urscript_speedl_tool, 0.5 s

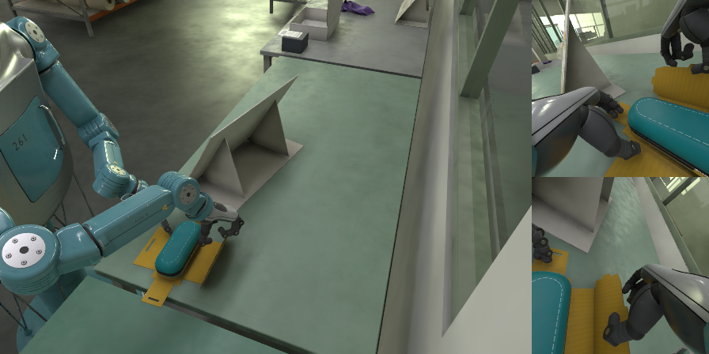R -107 731 594, -6 99 -15, 85 13 51, 26, tips 16 17 107, 17 73 106, 7 44 74. L -224 781 692, 36 88 -32, -74 7 -67, 63, tips 17 -10 125, 21 -88 126, 4 -87 124. Base. Camera 799, 0 66 75, 100 -1 0

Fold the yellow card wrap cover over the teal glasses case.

speedl(in_tool([0.012, -0.010, -0.005, 0.00, 0.00, 0.00]), a=5) # right
rq_move(182) # right
set_thumb([0.000, 0.000, 0.000]) # right
set_index([0.000, 0.010, 0.003]) # right
set_middle([0.000, 0.000, 0.000]) # right
speedl(in_tool([0.000, 0.000, 0.000, 0.00, 0.00, 0.00]), a=5) # left
rq_move(73) # left
set_thumb([0.000, 0.000, 0.000]) # left
set_index([0.000, 0.000, 0.000]) # left
set_middle([0.000, 0.000, 0.000]) # left
set_base([0.000, 0.000, 0.000])
